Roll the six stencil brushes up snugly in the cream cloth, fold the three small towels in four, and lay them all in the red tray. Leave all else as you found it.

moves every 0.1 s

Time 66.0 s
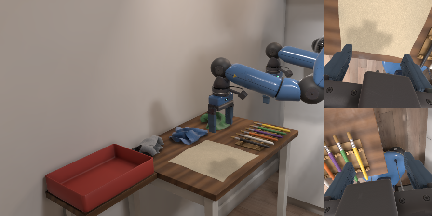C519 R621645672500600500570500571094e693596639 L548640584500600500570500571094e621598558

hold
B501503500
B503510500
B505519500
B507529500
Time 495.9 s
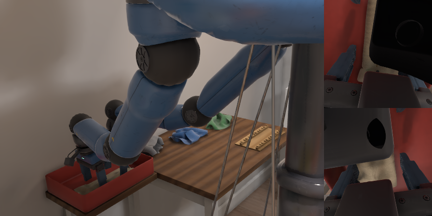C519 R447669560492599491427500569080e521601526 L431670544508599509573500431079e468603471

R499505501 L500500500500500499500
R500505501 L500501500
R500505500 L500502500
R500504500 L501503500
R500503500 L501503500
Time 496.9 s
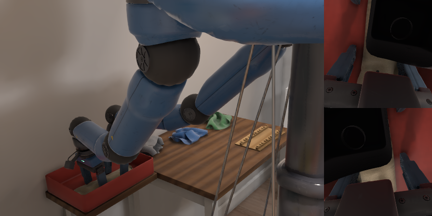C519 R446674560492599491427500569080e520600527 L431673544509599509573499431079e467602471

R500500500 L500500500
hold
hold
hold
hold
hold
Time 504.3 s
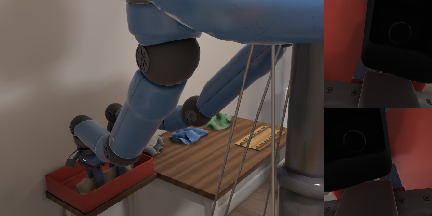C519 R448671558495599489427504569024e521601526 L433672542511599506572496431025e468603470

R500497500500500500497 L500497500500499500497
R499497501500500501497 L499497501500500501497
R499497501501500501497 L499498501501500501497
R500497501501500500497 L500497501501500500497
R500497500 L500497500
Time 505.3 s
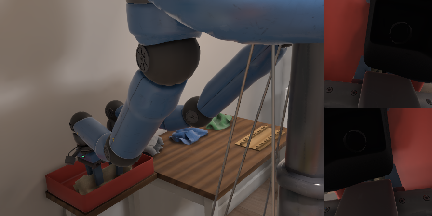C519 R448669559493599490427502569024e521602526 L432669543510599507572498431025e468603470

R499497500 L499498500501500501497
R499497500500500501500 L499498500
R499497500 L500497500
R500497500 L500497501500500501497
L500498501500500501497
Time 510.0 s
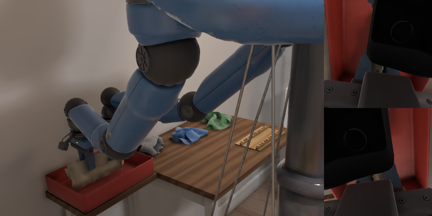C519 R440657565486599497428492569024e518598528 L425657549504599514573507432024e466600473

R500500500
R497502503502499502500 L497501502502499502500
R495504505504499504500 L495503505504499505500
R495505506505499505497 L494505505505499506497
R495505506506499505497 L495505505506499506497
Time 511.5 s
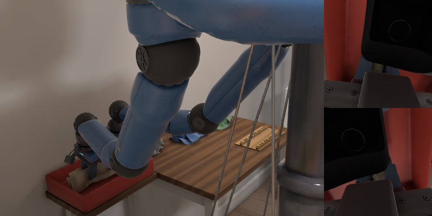C519 R440666566473596510428473564024e526606523 L425666550489595528572528436024e472609464

R506503494499500499500 L505503494499500499500
R506502494499500498500 L505502494499500498497
R507502494499500498497 L506502494499500499497
R507502494498500499497 L506502494499500499497
R506502495498500499500 L506502494499500499497
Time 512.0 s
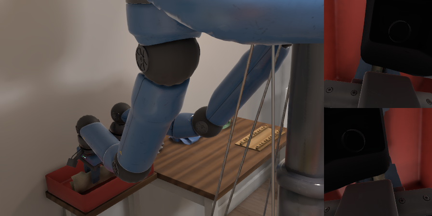C519 R443668563475596508428476565024e528609521 L428668547491596526572525435024e474611462

R506502495499499498500 L505501494498500499497
R506502494499499498500 L505502494498499498497
R506501495498500498500 L505501495498499498497
R506501495498500498500 L505501495498500498497
R506501495498500498497 L505500495498500498497
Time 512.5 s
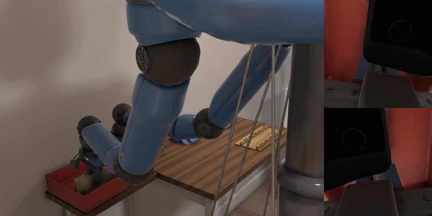C519 R446669560478597505427480566024e530610520 L431669544494597523573520434024e475611461

R506501494498500498500 L505500494498500498497
R506500495498500497497 L505500495498500498497
R506500495498500497500 L505501495498500498497
R505500495498500498500 L505500495
R503500497 L503500497499500499497
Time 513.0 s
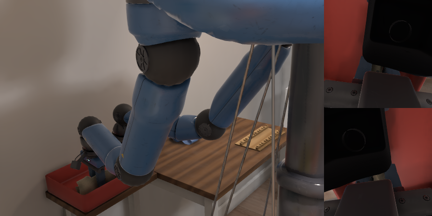C519 R449669558482598501427485566024e530610520 L434669541498598520573515434024e475612460

L501500499499500500497
L500499500500500500497
L500500500500500500497
L500500499500500500497
L500499499500500500497
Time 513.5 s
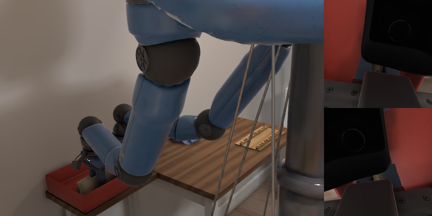C519 R449669557482598501427486566024e530610520 L434669541498598519573514433024e475612460

L500499499500499500497
R501500499 L500500500500499500497
R502501499499500499497 L501501499499500500497
R503502498498499498500 L502502498499500499500
R503502498498499498500 L502502498499500498497
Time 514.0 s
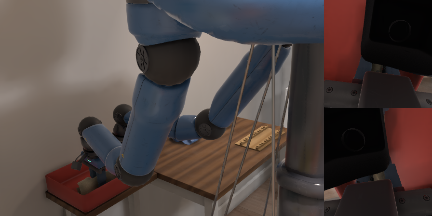C519 R450670557484599499426488566024e530610520 L435670540500598518574512434024e475612461

R502502498 L501502497498500498500
R500499500500500500500 L500499500500500500500
hold
R500499500500500500497 L500500500500500500497
L500500500500500500497
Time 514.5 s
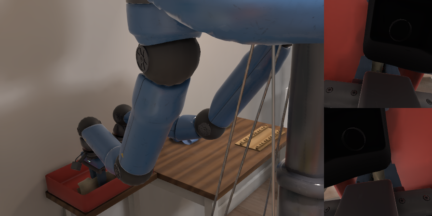C519 R450670557484599499426489566024e530610520 L435670540501599517574511433024e475612461

R500499500500500500497 L500499500500500500497
hold
L500500500
L500500500500500501497
hold
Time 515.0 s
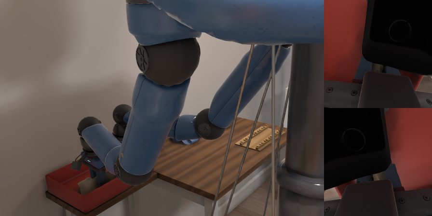C519 R450670557484599499426489567024e530610520 L435670540500599517574511433024e475612461

L500500500500500500497
L500500500500500500497
L500500499500500500497
R500500500500499500497 L500500499500500500497
hold
R501499500
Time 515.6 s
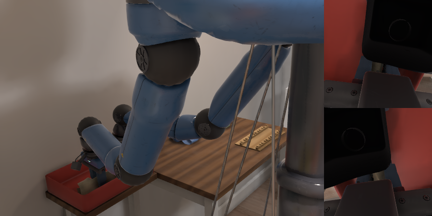C519 R450670557484599498426489566024e530610520 L435670540500599517574511433024e475612461

R501499500500500499510 L500500500500500500510
R501500500499501499500 L500500500499500499500
R501500499499500499504 L499500499498500499504
R501500499499500499500
R500500499499500498497 L500501500499500499508
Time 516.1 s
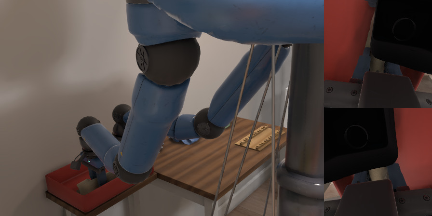C519 R450670556485599497426491567034e529609520 L435670540501599515574509433034e474611462

R500500500498500498500
L501500500499500499500
R500500500499500499507 L501500499498500499508
R501500499499500499508 L501499499499500499511
L500499500499500499500
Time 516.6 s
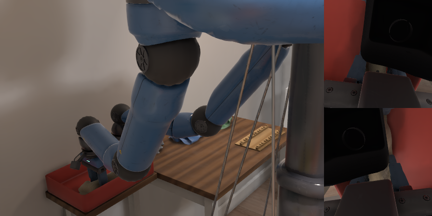C519 R450671556488599495426494567039e527608522 L435671540503599513574506433039e473610463

R501500499499500499503 L500500500499500499503
L500500500499500499500
R500499500499500499504 L501500499499500499504
R500500500499500499500 L501499500499500499500
R500500500499500499504 L500500500499500499504
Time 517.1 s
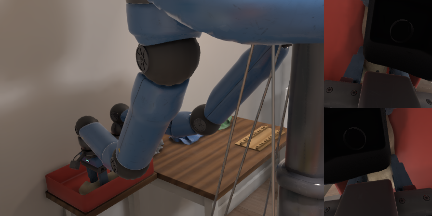C519 R450671556490599493426497567046e526607522 L435671540505599511574503433046e473609464

R501499499499500499500 L500500500499500499500
R501499499499500499504 L500500499499500499504
R500500500499500499500 L501499499499500499500
R500500500499500499505 L500499500499500499504
hold
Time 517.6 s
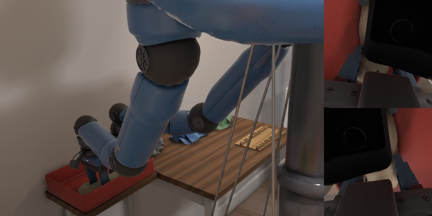C519 R450671556491599491426499567059e525606523 L435671539507599509574501433059e472608466

R500500500500500500504 L500500500500500500505
hold
R500499500500500500504 L501500499500500500504
L500499500
R500500500500500499505 L500499500500500499505
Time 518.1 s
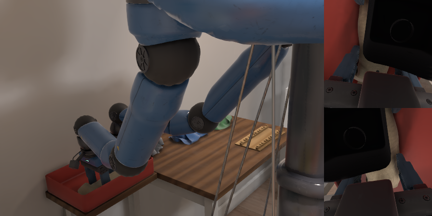C519 R450671556492599491426500567067e525606523 L435671539508599509574500433067e472608466

hold
R500499499499500500500 L500500500499500500500
hold
hold
hold
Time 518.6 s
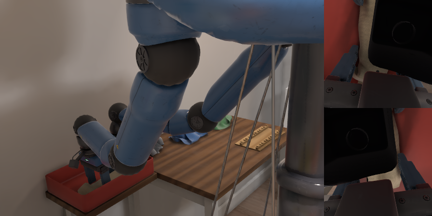C519 R450670556492599490426501567072e525605524 L435671540508599508574499433072e471607466

R500500500
hold
hold
hold
hold
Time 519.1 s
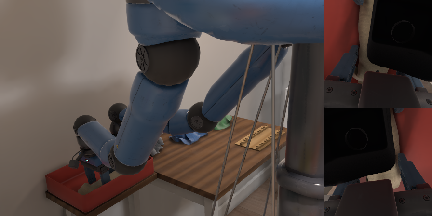C519 R450671556492599490426501567072e525605524 L435671540508599508574499433072e471607466

hold
hold
hold
hold
hold
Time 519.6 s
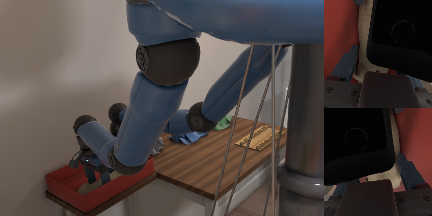C519 R450671556492599490426501567072e525605524 L435671540508599508574499433072e471607466

hold
hold
R499500501500500500504 L500500500500500500504
R499500502501500500508 L499500501501500500508
R498500502 L498500502
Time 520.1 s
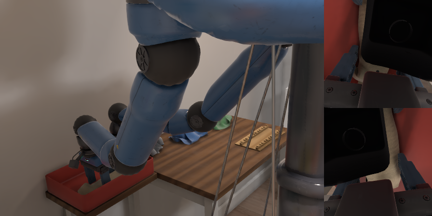C519 R450671556492599490426501567072e524605524 L435671540508599508574500433072e471607466

R498500501500500500513 L498500502500500500509
R498500502
R499500502 L499499502
R500502501 L499501501
R500503500 L500503500
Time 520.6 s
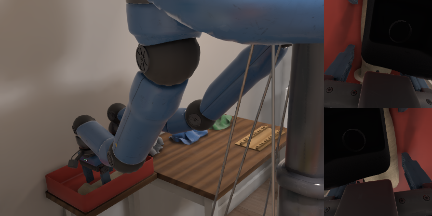C519 R449671557492599491426501567085e523604525 L434671541508599509574500433085e470606467

R500504500 L500504500
R500504500 L500504500
R500504500 L500504500
R500503500 L500504500
R500502500
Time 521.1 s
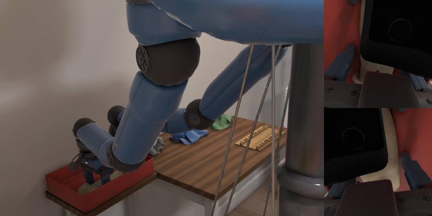C519 R449674557492599491426501567085e523603525 L434674541508599509574500433085e470606468

hold
hold
hold
R501499499501500501497 L501500499501499500497
L502500498
R502500498 L502499498500500500500
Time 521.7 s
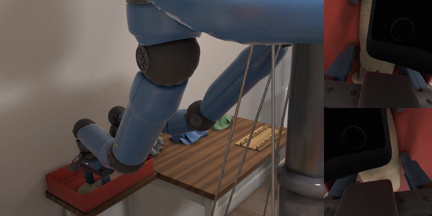C519 R449674557491599491426499567082e524604524 L434674540508599510575500434082e471607467

R501500498500500500497 L502499499500500500497
R501500498 L501500499500500500500
R501499499500500500497 L501500499500500500497
R502499499 L501499499
R502499498500500500497 L502499498500500500497
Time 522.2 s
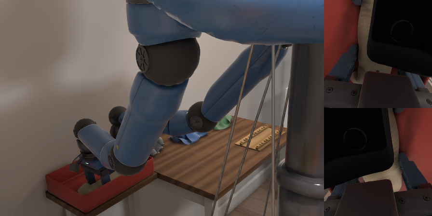C519 R450674556491599492426499567076e525605524 L435674540508599510575500434076e471608466

L502500498
R501500498500500500497 L502500498500500500497
R501500499
R502500499500500500497 L501500499500500500497
R502499499 L501499499
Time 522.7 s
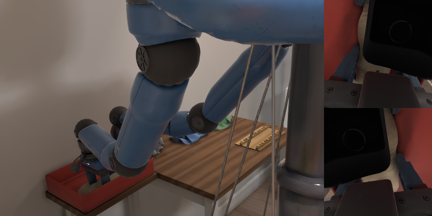C519 R450673556491599492426499567067e525606523 L436674539508599510575500434067e472608465

R502499498500500500497 L502499498500500500497
hold
R501500499500500500497 L501500499500500500497
R501500499 L501500499
R501500499500500500497 L502500498500500500497
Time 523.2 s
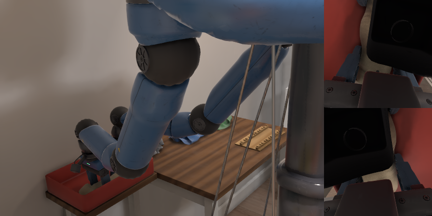C519 R451673555491599492426499567061e526607522 L436674538508599510575500434061e472609464

R501499498
R502499498500500500497 L501499499500500500497
L501499499
R502500499500500500497 L502500498500500500497
hold
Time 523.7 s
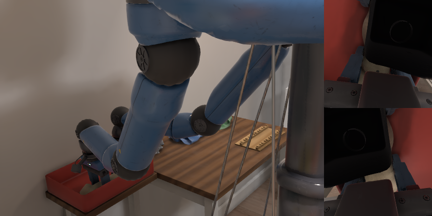C519 R452673555491599492426499567053e527608522 L437673538508599510575500434052e473610463

R502500498500500500497 L501499499500500500497
L501499499
R501500499500500500497 L501500498500500500497
R501499499 L501500498
R501499498500500500497 L501499499500500500497
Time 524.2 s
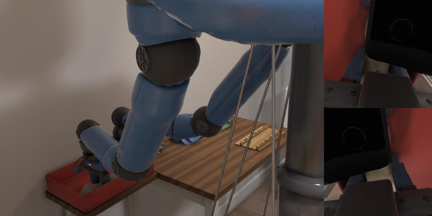C519 R452673554491599492426499567047e528608521 L438673537508599510575500434046e474610463

hold
R500500500500500500497 L501500499500500500497
hold
R501500500500500500497 L500500500500500500497
hold
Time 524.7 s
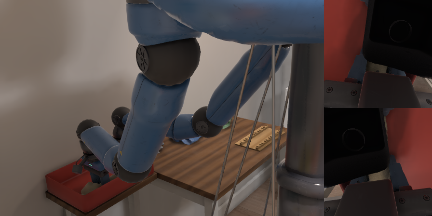C519 R453673553491599492426499567039e528608521 L438673537508599510575501434038e474611462

R500500500500500500497 L500500500500500500497
hold
R500500500500500500497 L500500500500500500497
hold
hold
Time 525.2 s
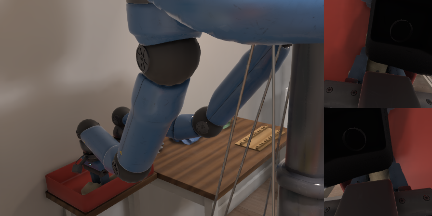C519 R453673554491599492426499567037e528608521 L438673537508599510575500433037e474611462

hold
hold
L500501500
L500501500500500500510
hold
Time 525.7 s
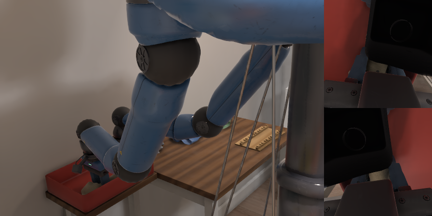C519 R453673554491599492426499567037e528608521 L438673537508599510574501433037e474611462

R499500501500500500505 L499501501499500500505
hold
R499501501499500500509 L499501501500500500509
L499500502
R499500501500500500504 L499499501500500500507
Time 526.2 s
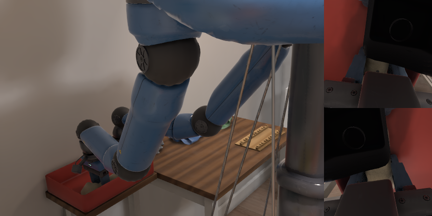C519 R452674554491599491426500567046e528608522 L437674537508599509574500433043e473610463

L499499501
R500499501500500499504 L499500501500500500504
R500500501 L499500501
R499500501500500500504 L499500501500500500505
L498500501
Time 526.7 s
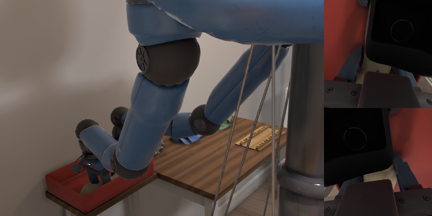C519 R452674554492599491426500567058e527607522 L437674538508599509574500433059e473609464

R498499501500500500505 L498499501500500500505
R498499502 L499499501
R498499502500500500505 L499499502500500500504
L499500502
R499500501 L498500502
